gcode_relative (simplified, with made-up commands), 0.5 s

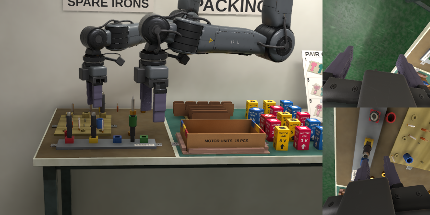R 460 -114 138, 0 0 -100, 21 -98 0, 32. L 383 254 205, 0 0 -100, 0 -100 0, 94. Base. Camera 736 1310 528, -32 -91 -27, -94 33 3

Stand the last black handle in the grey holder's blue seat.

T1 G91 G1 X-34.1 Y-106.6 Z6.4
